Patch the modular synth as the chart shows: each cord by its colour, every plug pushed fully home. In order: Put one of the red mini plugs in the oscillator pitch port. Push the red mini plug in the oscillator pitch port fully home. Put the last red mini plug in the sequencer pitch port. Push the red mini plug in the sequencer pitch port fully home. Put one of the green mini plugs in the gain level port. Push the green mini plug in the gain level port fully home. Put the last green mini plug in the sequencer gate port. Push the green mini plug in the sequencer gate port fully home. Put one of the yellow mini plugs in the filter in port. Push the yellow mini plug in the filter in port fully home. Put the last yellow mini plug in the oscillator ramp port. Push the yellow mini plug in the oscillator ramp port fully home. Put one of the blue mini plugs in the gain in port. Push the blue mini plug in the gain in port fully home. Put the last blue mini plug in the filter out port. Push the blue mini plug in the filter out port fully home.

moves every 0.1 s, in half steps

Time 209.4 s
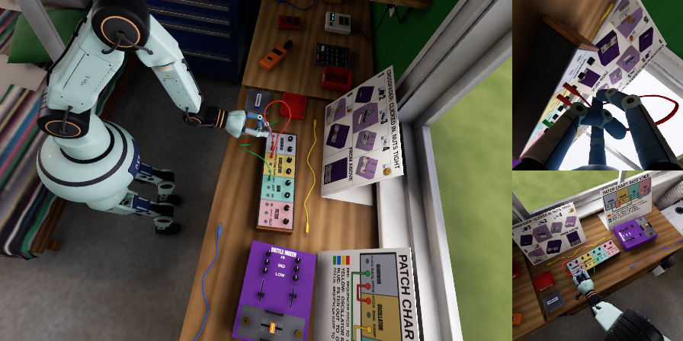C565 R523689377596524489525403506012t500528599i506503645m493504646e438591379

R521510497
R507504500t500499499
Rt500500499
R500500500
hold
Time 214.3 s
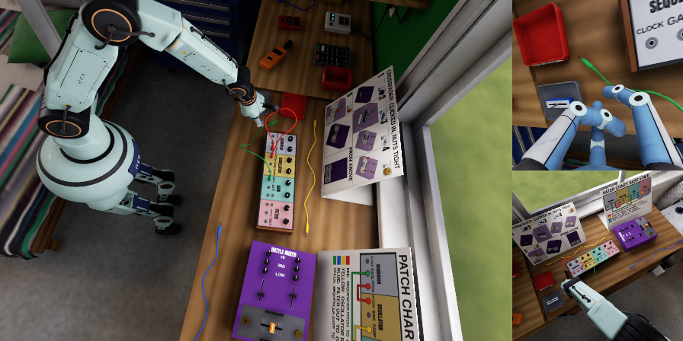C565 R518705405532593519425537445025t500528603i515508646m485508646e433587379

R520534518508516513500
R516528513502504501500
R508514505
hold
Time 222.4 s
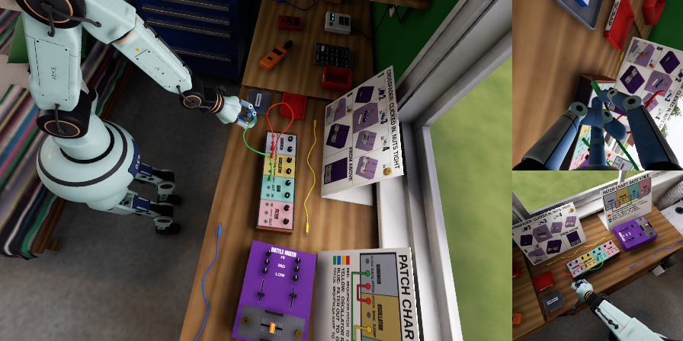C565 R509689388576564511565429473013t500527599i506506646m492503646e415574374

R540498443451496454500
R542502454450504460500
R545510468459508471500
R545516479476508482500
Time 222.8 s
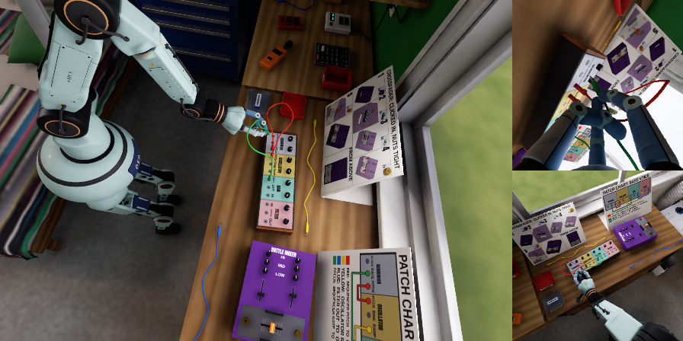C565 R519689377589544492544410498013t500528599i506506646m492503646e426581376

R541518489488506490500
R531514496
R514508500500500500500
hold
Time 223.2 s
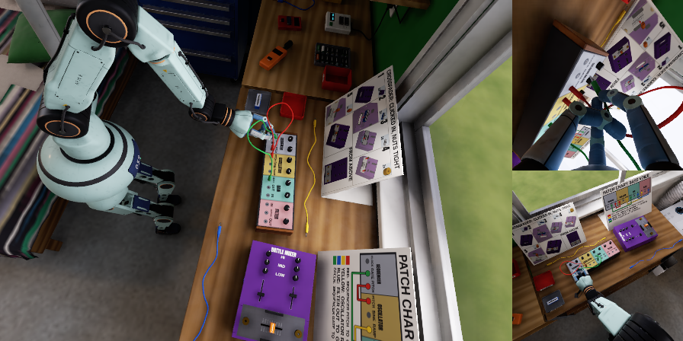C565 R525692376590541489542409501013t500527599i506506646m492503646e433586377

R500500500
hold
hold
hold
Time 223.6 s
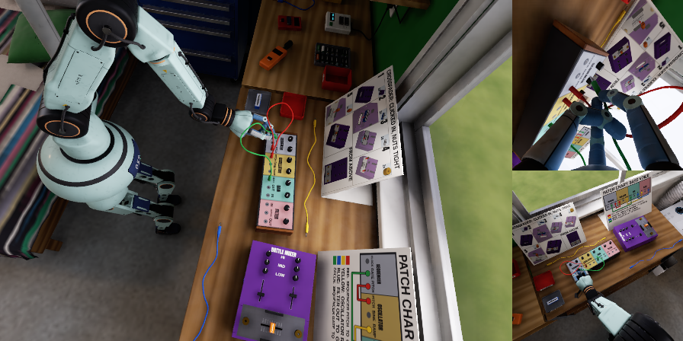C565 R525692376590541489542409500014t500528599i506506646m492503646e433586377

hold
hold
R500500500499498502500
R500498500491494511500
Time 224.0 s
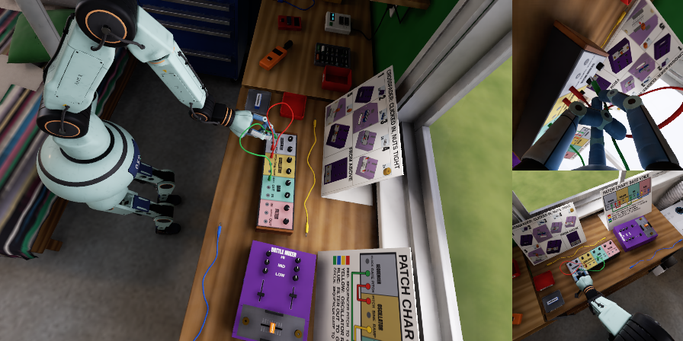C565 R525692376590542489542409501014t500528599i506506646m492503646e432586377

R501498498482488520500
R502498497479484525500
R502496497478484526500
R502496497478484526500
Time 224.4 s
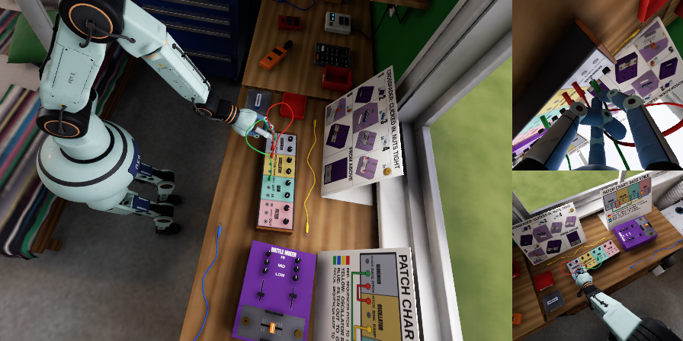C565 R525692376583555491556419519013t500527599i506506646m492503646e428582375

R503496499479486525500
R502498501487492516500
hold
hold
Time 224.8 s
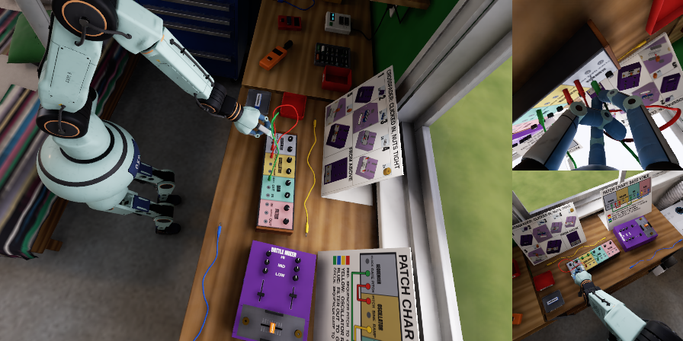C565 R525691376577564491563428530014t500528599i506506646m492503646e426581375

hold
hold
hold
hold
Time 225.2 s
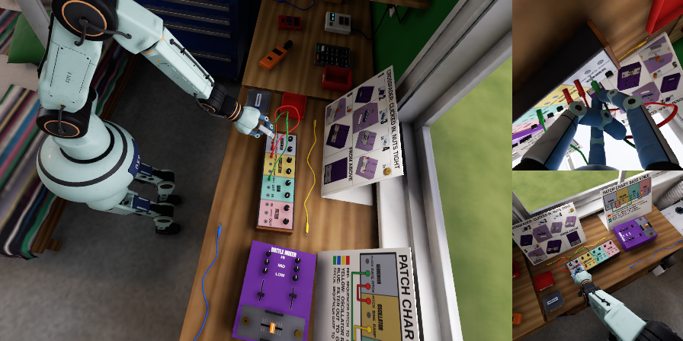C565 R525691376577563491563428530013t500527599i506506646m492503646e426581375

hold
hold
R501504498501502506500
R501508498502502511500
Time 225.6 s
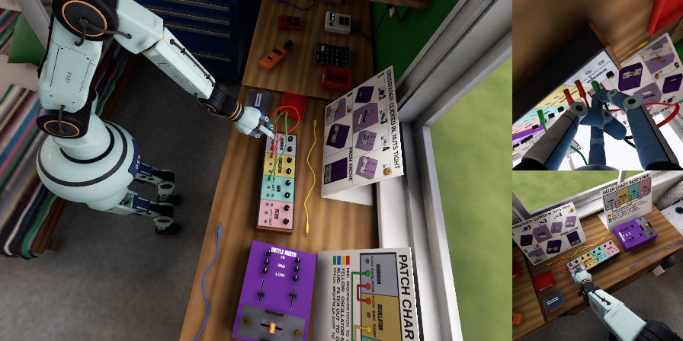C565 R525692376575566491565430529013t500528599i506506646m492503646e426581375

R500508500
R500508500
R500508500
R500506500
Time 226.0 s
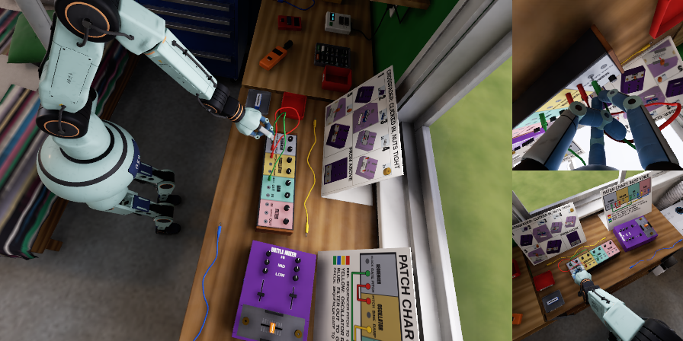C565 R525694376574567491566431529014t500528599i506507646m492503646e427582375

R500506500502502501500
R500506500
R500506500500500500500
hold
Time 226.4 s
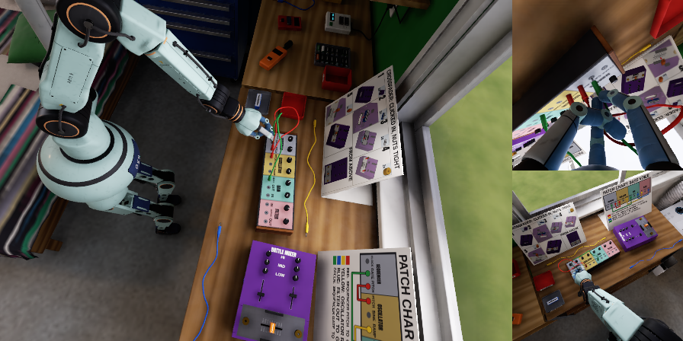C565 R525694376573567491567431528014t500527599i506507646m492503646e428582375

hold
hold
hold
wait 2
Ri504502500m496502500
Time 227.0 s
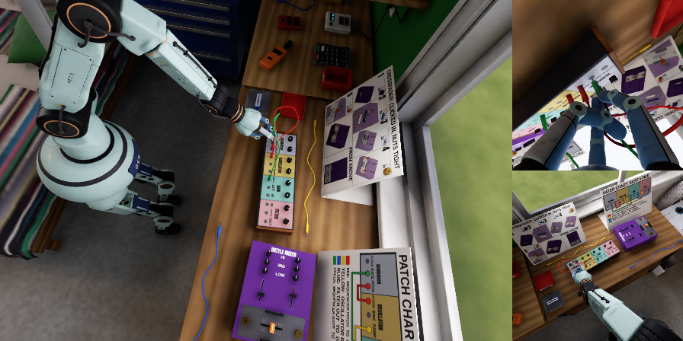C565 R525694376574567491567431528014t500528599i506507646m492504646e428582375

Rt500500501
hold
Ri504501500m496502500
Rt500499498i505501500m496503500
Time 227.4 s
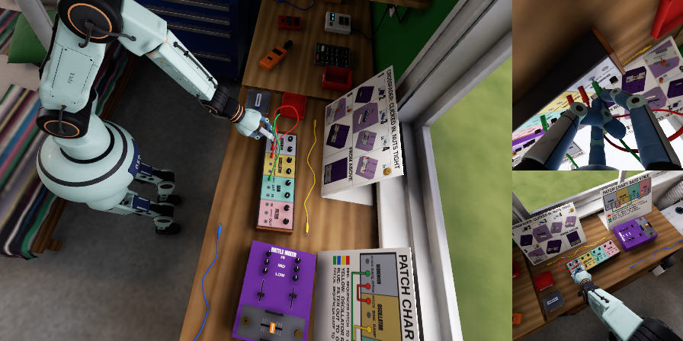C565 R525695376573567491567431528019t500527600i509509646m489505646e428582375

Rt500499499i505501501m496503501
Rt500499499i504500501
Rt500500499
hold
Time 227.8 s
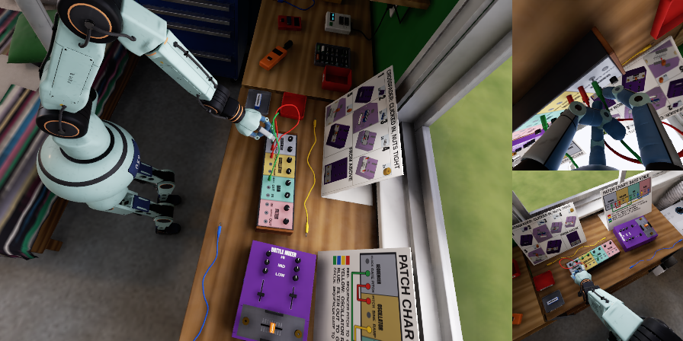C565 R525695376573567491567431528024t500527598i514509646m485508646e428582375

hold
Rt500501501m500501500
Rt500501502
R500500500502504497500t500501505
R500502500509512489500
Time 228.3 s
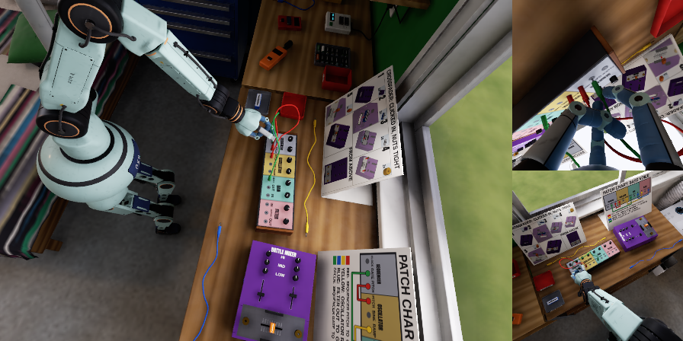C565 R525695376574566490566429525025t500528601i514509646m486508646e428582375

R499504502517516482500
R499506502519518479500
R497506501521518478500
R497504501521514478500
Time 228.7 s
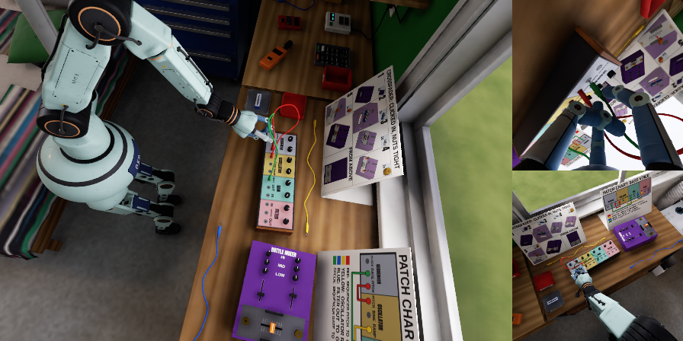C565 R525695376581557489558419508025t500528603i515509646m486509646e430584376

R502504501520512480500
R506504502516508487500
R508502503510504492500
R506500502505502496500
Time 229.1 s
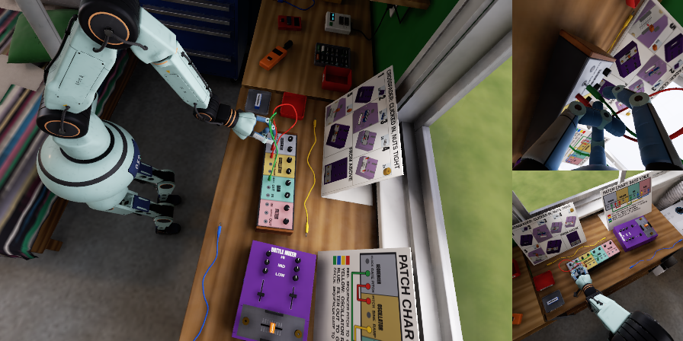C565 R526696376587549490549413494025t500528603i515509646m485509646e433587377

R502500501501500498500
hold
hold
hold
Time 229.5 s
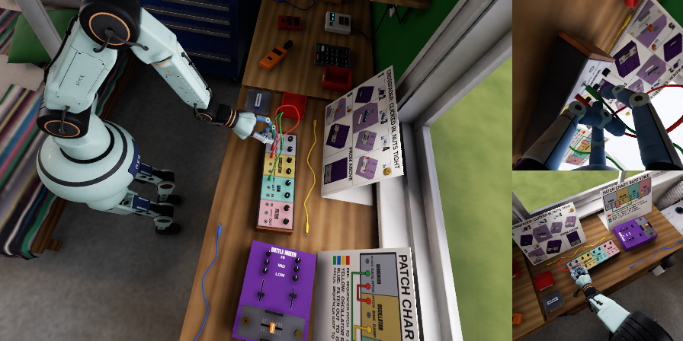C565 R526696376587548490548413494025t500528603i515509646m485509646e434587377

hold
hold
Ri497498500m503498500
Ri491494499m509494499
Rm509495499
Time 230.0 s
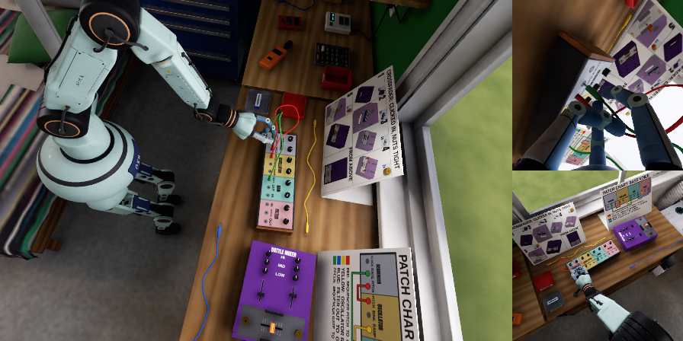C565 R526696376587548490548413494021t500528603i512507647m488507647e434587377

hold
Ri491495497m509495497
Ri487493495m513494495
Ri484492492m516492492
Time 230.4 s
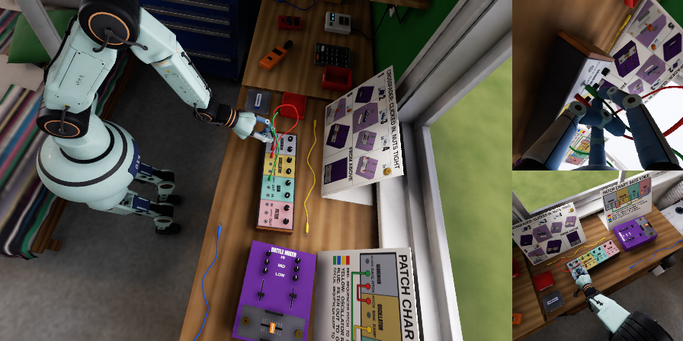C565 R526695376587548490548412494016t500528603i510504648m491504648e434587377

Ri481492489m519492489
Rt500500499i479494488m520493488
Rt500500498i479496487m520495488
hold
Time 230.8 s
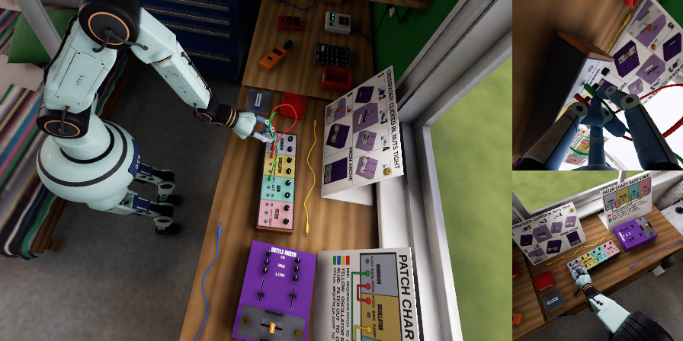C565 R526695376587548490548412494015t500528602i509502647m491502647e434587377

hold
hold
R500508500
R503514499
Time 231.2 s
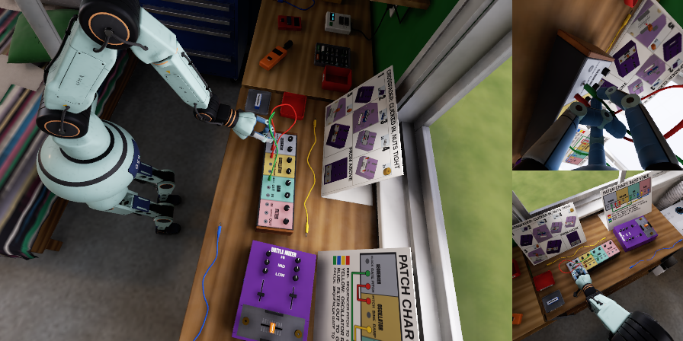C565 R526696376587548490548412494014t500528601i509502647m491503647e434587377

R503518499
R500520500
R499520502t500500502i496498498m505498497
R499520502t500501500i494496496m508496494
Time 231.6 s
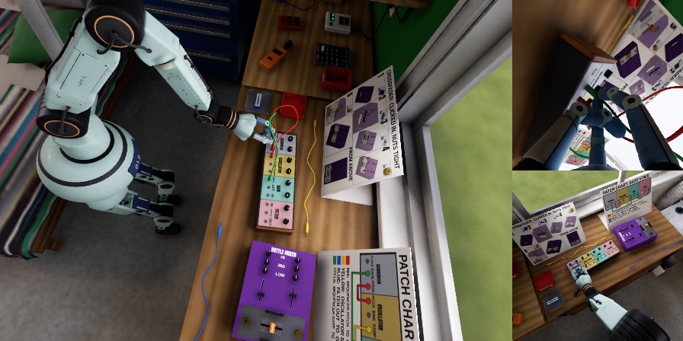C565 R527698376587548490547412494017t500528601i509505647m491506648e436589377

R500516500t500500499i491494494m510494492
Rt500500499i488491492m514490490
Ri485487490m517487488
Rt500500501i485486490m515486490
